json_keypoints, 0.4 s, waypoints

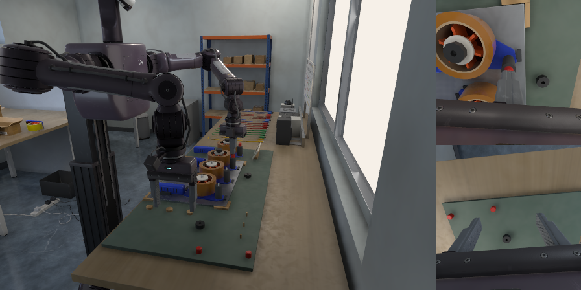R 441 -424 179, 0 0 -100, -100 0 0, 84. L 477 174 108, 0 0 -100, 98 -18 0, 0. Base. Camera 698 -1017 551, -22 92 -32, 97 23 -1
{"right": {"points": [440.7, -423.6, 298.6, 492.9, -423.6, 178.6, 388.5, -423.7, 178.6]}, "left": {"points": [476.9, 174.1, 228.1, 486.8, 172.6, 108.1, 467.1, 176.2, 108.1]}, "base": [0.0, 0.0, 0.000]}

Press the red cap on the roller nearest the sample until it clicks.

{"right": {"points": [440.4, -423.7, 298.7, 492.5, -423.7, 178.7, 388.1, -423.8, 178.7]}, "left": {"points": [476.6, 173.5, 219.7, 486.5, 172.0, 99.7, 466.8, 175.5, 99.7]}, "base": [0.0, 0.1, 0.000]}
